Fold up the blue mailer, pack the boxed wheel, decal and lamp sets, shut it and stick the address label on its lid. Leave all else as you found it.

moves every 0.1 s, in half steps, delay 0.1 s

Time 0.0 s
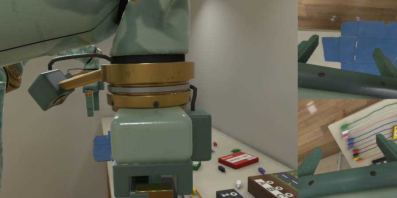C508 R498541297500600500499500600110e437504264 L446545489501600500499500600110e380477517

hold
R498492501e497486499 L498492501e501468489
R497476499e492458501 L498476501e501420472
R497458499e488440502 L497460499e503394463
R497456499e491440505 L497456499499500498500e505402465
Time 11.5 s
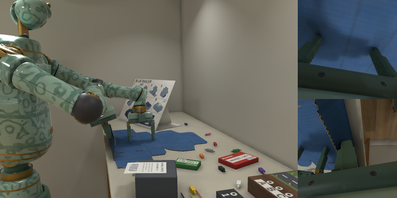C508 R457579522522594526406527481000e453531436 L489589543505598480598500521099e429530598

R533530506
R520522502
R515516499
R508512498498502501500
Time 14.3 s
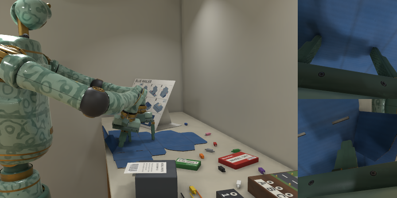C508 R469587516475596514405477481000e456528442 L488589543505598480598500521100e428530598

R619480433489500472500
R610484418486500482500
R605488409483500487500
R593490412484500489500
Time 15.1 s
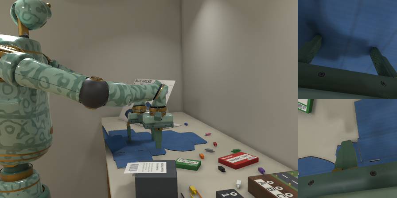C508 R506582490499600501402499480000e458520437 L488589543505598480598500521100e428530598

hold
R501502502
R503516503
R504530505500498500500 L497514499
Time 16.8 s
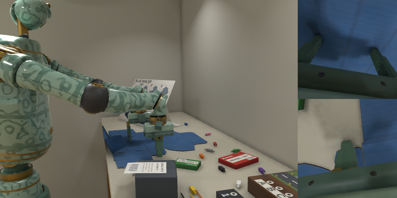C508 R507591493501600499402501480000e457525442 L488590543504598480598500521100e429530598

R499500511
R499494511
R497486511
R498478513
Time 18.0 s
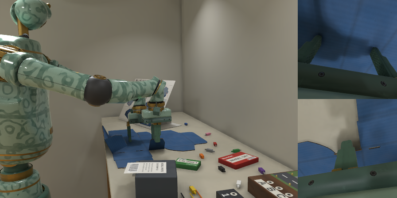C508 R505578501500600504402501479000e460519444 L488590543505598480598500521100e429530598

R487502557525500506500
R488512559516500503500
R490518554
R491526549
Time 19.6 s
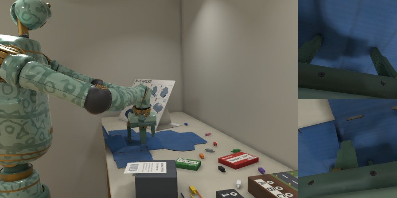C508 R489586521498599515402501479000e457527450 L489590543505598480598500521100e429530598

R511492541508500504540
R523498551
R521504550503500501540
R512520530502500499540
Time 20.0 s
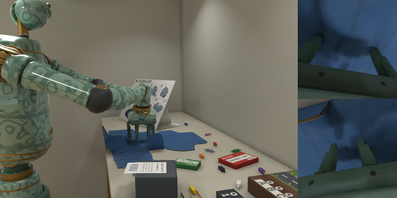C508 R491585530496598519402500479049e457527455 L489590543505598480598500521100e429530598

R506532511500500500540
R499538504498500501521
R497534505
R497524505
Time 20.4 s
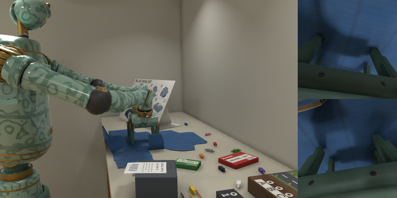C508 R492589532496597523402501479099e456529459 L489589543505598478598500521100e428530598

R497516505
hold
hold
R498514501 L494486502503500501497
R500516500 L485464513504500501461
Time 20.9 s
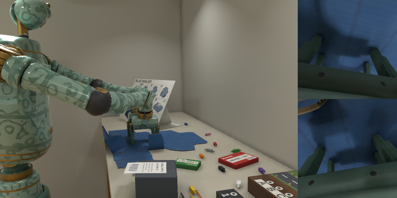C508 R492590532495597523402500479099e456530459 L489589543505598479598500521100e428530598

R501514497 L461462542509500501500
L431482573512500504460
L421496585512498504465
L417498588512498504469
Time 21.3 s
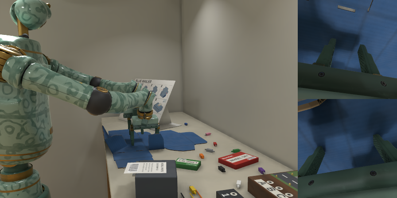C508 R492590532495598521402500479099e456529460 L480583552504599484598499521031e424527610

L412502586513500506500
R501514497 L405506584513500506500
L395512579513500506500
L389518572513500506500
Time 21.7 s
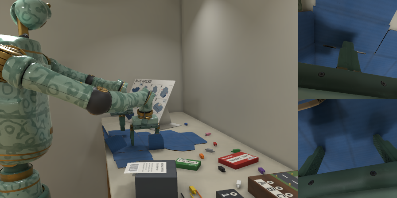C508 R492590532495598520402500479099e456529460 L461584570503600493598499522000e411524628

L392514556509500503500
L399508538505500503500
L408504501
L422502467
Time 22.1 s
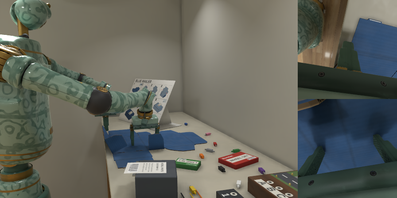C508 R492590532496598520402500479099e456529460 L438586583502600500598498522000e393522640

L449502441
L481502430
L520504451
L549504482498500501500
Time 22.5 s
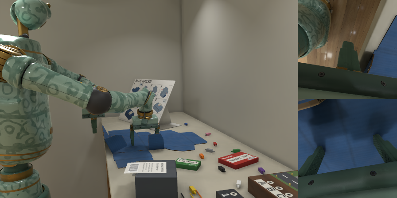C508 R492590532496598520402500479099e456529460 L427587572501600500598499522000e396525638

L570504502494500500500
L582502511490500501500
L587500501487500506500
L585500485487498511500
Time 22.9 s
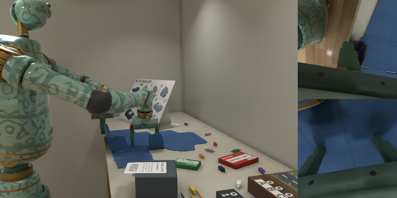C508 R492590532496598520402500479099e456529460 L441587571500600496598501522000e402526634

L578500462487498517500
L563500441487498523500
L540498424488500527500
L516500415490500527500
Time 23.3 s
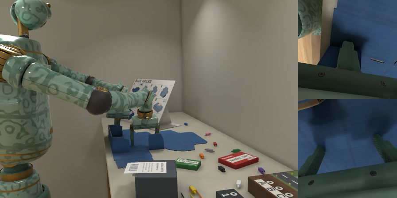C508 R492590532496598520402500479099e456529460 L457587563486598486596517522000e415527623

L488500424492498520500
L469500439494498513500
L476500466
L498500492497500499500
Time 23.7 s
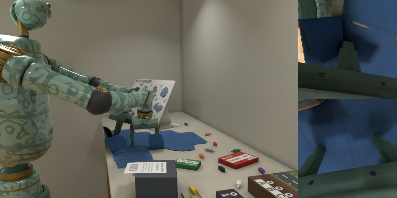C508 R492590532496598520402500479099e456529460 L455587546471593480592533521000e423528611

L535496518496498482500
L568492539496496468500
L585484567506498462500
L591480592518502467500
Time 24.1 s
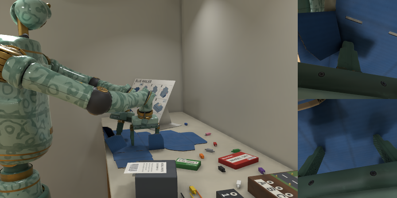C508 R492590532496598520402500479099e456529460 L462586549482596477595523521000e421528614

L580480610522502478500
L565482622522500491500
L554486627522500495500
L548488619518500496500
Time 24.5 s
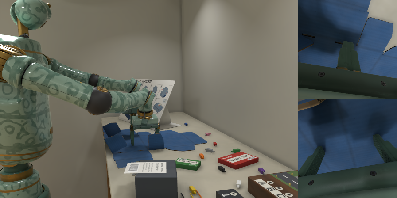C508 R492590532496598520402500479099e456529460 L479582571499600491597503522000e421523618

L528494573512500498500
L509498527
hold
L503500501
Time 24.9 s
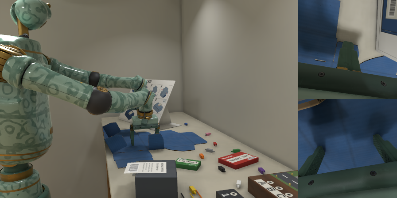C508 R492590532496598520402500479099e456529460 L486581587500600499598500522000e420520620

L503500501
L503502501
L503516501
R502514499 L504532499
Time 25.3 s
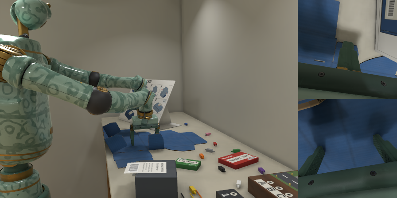C508 R492590532496598520402500479099e456529460 L486581588500600500598500522000e421520620

L506540498500502500500
R500514500 L506538500
L504534501
L503528501
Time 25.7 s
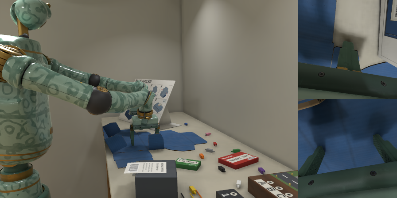C508 R492590532496598520402500479099e456529461 L487588588500600500598500521000e421524617

L500518500
hold
L500510500501500502500
hold
